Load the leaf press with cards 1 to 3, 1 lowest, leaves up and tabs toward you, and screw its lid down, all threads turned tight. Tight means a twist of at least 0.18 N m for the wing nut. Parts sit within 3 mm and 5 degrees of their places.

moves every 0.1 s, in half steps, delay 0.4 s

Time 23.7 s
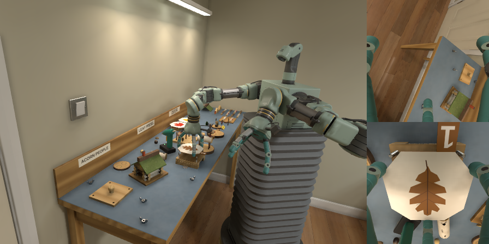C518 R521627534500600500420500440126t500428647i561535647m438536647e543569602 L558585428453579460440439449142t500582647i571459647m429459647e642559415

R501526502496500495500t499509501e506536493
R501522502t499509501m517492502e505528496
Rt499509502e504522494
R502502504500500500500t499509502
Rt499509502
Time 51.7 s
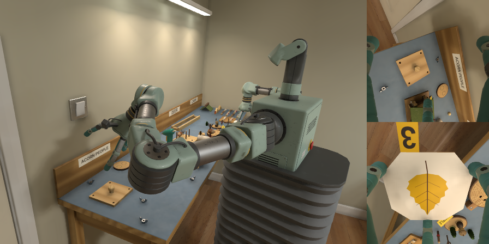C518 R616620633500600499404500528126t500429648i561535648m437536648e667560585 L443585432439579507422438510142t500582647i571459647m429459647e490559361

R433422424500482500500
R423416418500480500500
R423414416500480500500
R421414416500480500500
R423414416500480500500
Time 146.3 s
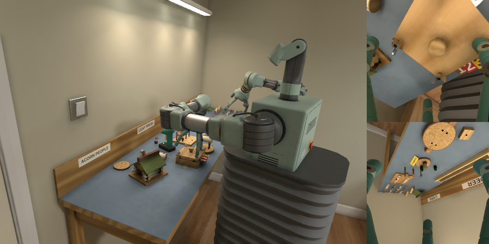C518 R591585614480579558411460523140t500422647i567539647m432539647e671553583 L521624528482596480566527570142t500577648i571459646m429459647e496568479

L521498489t500505498
L520498481
L518498477
L514498472
L512498471t500499500
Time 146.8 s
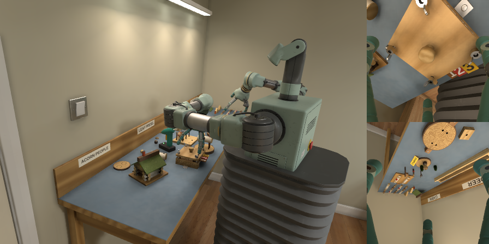C518 R591585614480579558411460523140t500422647i567539647m432539647e671554583 L524624532482596480565527571142t500582647i571459646m429459647e500568482

L504498470
L498498470t500497501
L488498472t500497502
L482498477t500496502e487508486
L478498485t500495503e491510489
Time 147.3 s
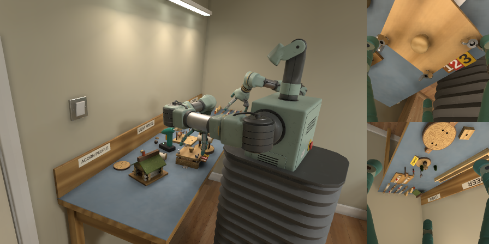C518 R591585614480579558411460523140t500422647i567539647m432539647e671553583 L527624528481596480565527571142t500586645i571459646m429459647e498567481

L476498495t500493503e495510493
L478498505t500493503e499506498
L478498514t500493502e508510508
L478498520t500494502
L479498527
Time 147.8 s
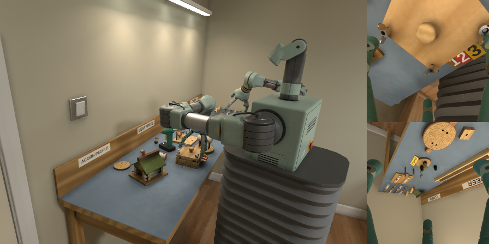C518 R591585614480579558411460523140t500422647i567539647m432539647e671553583 L526624523482596480565527571142t500586645i571459646m429459647e495567478

L488500529t500500501
L497498528t500502499
L507496525t500505498
L516496522t500506497
L522496515t500507497
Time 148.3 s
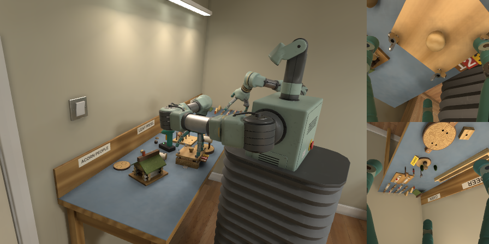C518 R591585614480579558411460523140t500422647i567539647m432539647e671553583 L522624526482596480566527570142t500577648i571459646m429459647e495569478

L522498506t500506497
L524496494t500506498
L522496484
L518496477
L515496474
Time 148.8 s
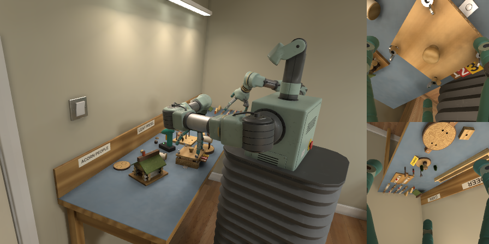C518 R591585614480579558411460523140t500422647i567539647m432539647e672553583 L523624532482596480565527571142t500580647i571459646m429459647e500569482

L511498476
L507498475t500499500
L502498475
L499498477t500497501
L499498483t500496501
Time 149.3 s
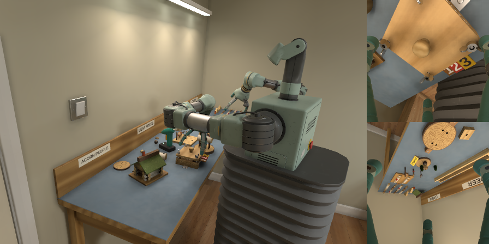C518 R591585614480579558411460523140t500422647i567539647m432539647e671553583 L526624529481596480565527571142t500585646i571459646m429459647e499568482

Lt500495502
Lt500493503
Lt500491504
Lt500490504
Lt500489504
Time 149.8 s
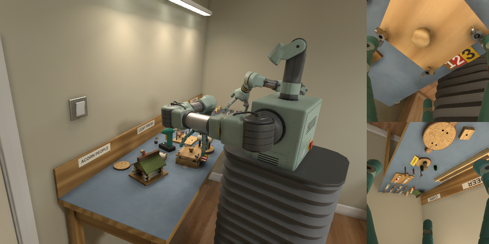C518 R591585614480579558411460523140t500422647i567539647m432539647e671553583 L527624525482596480565527571142t500588644i571459646m429459647e497567480

L506496504t500489505
L511490515t500488505
L510468518500498500500t500488505
L504448514500490500500t500491503
L495446509502478499500
L492462508502466499500t500501500
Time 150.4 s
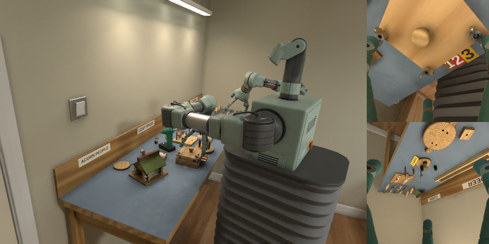C518 R591585614480579558411460523140t500422647i567539647m432539647e671553583 L528624526482596480565527571142t500584646i571459646m429459647e497567480

L488478507504458498500t500506498
L487484510504454498500t500507497
L487488510502454499500
L489492509502454499500t500503499
L489496509500454500500
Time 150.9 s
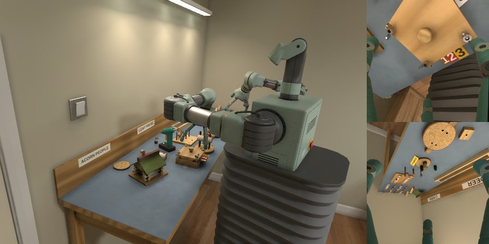C518 R591585614480579558411460523140t500422647i567539647m432539647e671553583 L528616529485597479555526580142t500575649i571459646m429459647e499559482

L488498507500454500500
L488502507500454500500
L488504507500456500500
L488508507497456499500
L488508507497456499500
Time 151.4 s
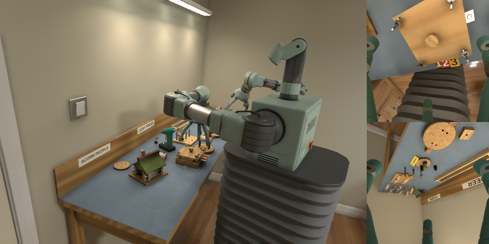C518 R591585614480579558411460523140t500422647i567539647m432539647e671553583 L525615532494597476524525594142t500582647i571459646m429459647e499555482

L490510507497460499500
L492510506498466501500
L494516502498478501500
L497524499498488501500
L499528498500496500500
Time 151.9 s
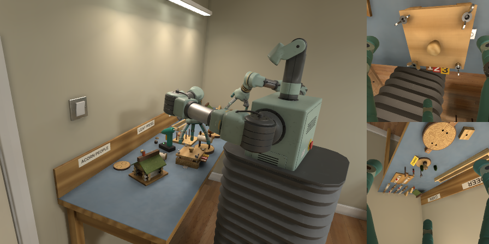C518 R591585614480579558411460523140t500422647i567539647m432539647e671553583 L523616534503596474492527596142t500582647i571459646m429459647e499555483

L499528498
L501518497
hold
hold
L500498496
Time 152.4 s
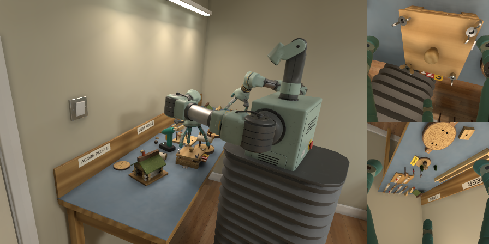C518 R591585614480579558411460523140t500422647i567539647m432539647e671553583 L522621535506596473479528594142t500582647i571459646m429459647e500557483

hold
L500498496
L504498483
L505496472
L503496466
L498496470
L491498478
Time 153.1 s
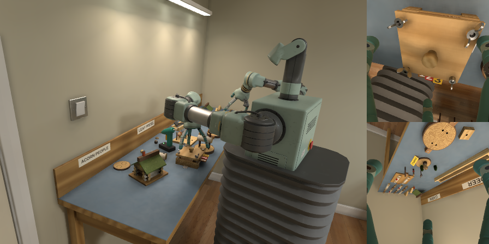C518 R591585614480579558411460523140t500422647i567539647m432539647e671553583 L522623535506596473479528594142t500582647i571459646m429459647e500559483

L483498486
L477498488t500497501
L473498492t500497501
L465498495t500497501
L461500501t500498500
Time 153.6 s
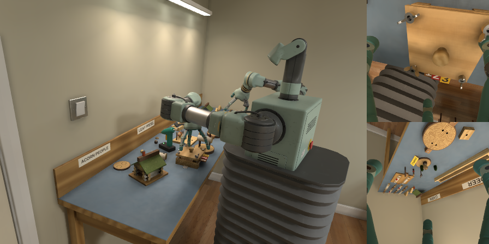C518 R591585614480579558411460523140t500422647i567539647m432539647e672553583 L522623530506596473480527594142t500585646i571459646m429459647e496559479

L467500510
L475500517
L486498523t500504498
L497498523t500505498
L506496519501498502500t500506498
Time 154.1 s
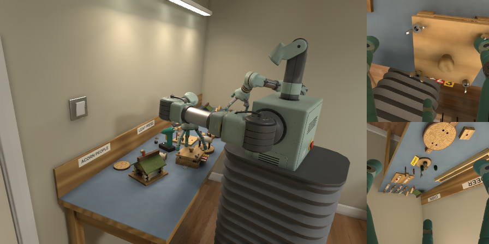C518 R591585614480579558411460523140t500422647i567539647m432539647e671553583 L518623529506596473481527594142t500578648i571459646m429459647e494560477

L513496514t500506498
L519496509
L524498505t500504499
L529498501t500504499
L529498496
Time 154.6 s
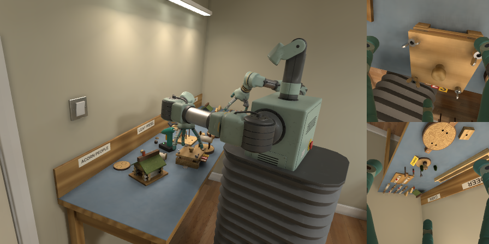C518 R591585614480579558411460523140t500422647i567539647m432539647e671553583 L514624534506596473479528594142t500580647i571459646m429459647e497560481

L528498488t500501500
L525498483t500499500
L520498476t500497501
L512496473t500496502
L505496472t500495502
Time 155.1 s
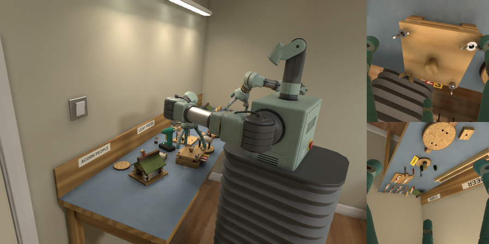C518 R591585614480579558411460523140t500422647i567539647m432539647e672553583 L519624536506596473478527594142t500586645i571459646m429459647e499560483

L497498473t500494503
L489498479t500493503
L480498485t500493503
L476498489t500493502
L469500494t500494502
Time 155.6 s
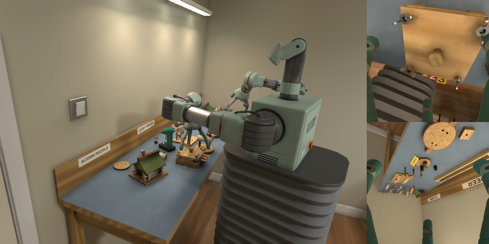C518 R591585614480579558411460523140t500422647i567539647m432539647e672553583 L523623532506596474479527594142t500587645i571459646m429459647e497559481

L464500498
L465500504
L474498511
L481498517t500503499
L490498522t500505498
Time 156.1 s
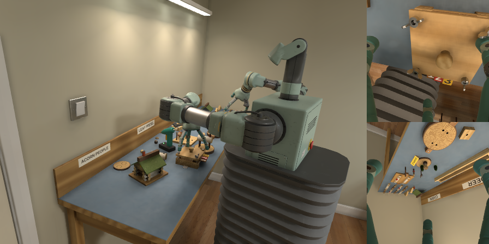C518 R591585614480579558411460523140t500422647i567539647m432539647e671553583 L520623529506596474481527594142t500580647i571459646m429459647e495560478

L497498523t500506497
L506498519t500507497
L514498513t500507497
L521496508t500506498
L526496504t500505498
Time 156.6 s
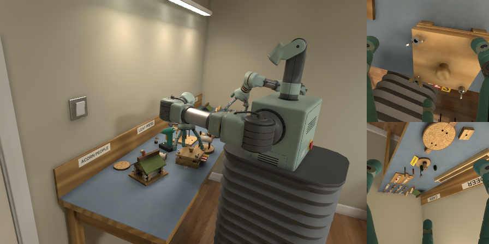C518 R591585614480579558411460523140t500422647i567539647m432539647e671553583 L514624532506596473479527594142t500576649i571459646m429459647e496560479

L528496499t500504499
L530498494
L527498486t500501500
L524498481t500499501
L518498475t500497501
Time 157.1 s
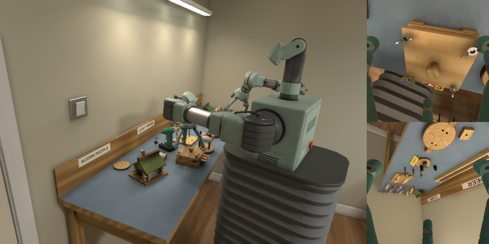C518 R591585614480579558411460523140t500422647i567539647m432539647e672553583 L517624535506596473478527594142t500583646i571459646m429459647e499560482

L512498473t500495502
Lt500494502
L503496486t500493502
Lt500493503
hold
